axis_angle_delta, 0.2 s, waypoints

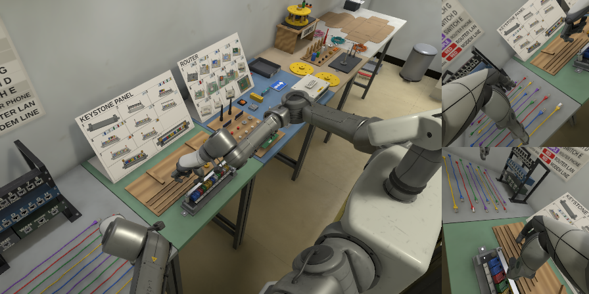R 622 81 116, 1 2 -100, 79 61 2, 22, tips 15 25 122, 17 79 124, 6 47 80, -11 43 72. L 562 397 191, -1 0 -100, -98 21 0, 104, tips 9 10 133, 25 -112 135, 6 -113 135, -11 -113 131. Base. Camera 122 562 995, 43 -57 -71, -77 -64 5

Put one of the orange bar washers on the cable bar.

right position: 0.4 -0.6 -0.3; rotation: 0.00 0.06 1.00 9.2; gripper: 1.8; thumb: 0.0 0.2 0.0; index: 0.1 -0.5 0.0; middle: 0.0 0.0 0.0; ring: 0.0 0.0 -0.1
left position: 0.0 0.0 0.0; rotation: 0.99 0.12 0.06 0.1; thumb: 0.0 0.0 0.0; index: 0.0 0.0 0.0; middle: 0.0 0.0 0.0
base: 0.0 0.0 0.0
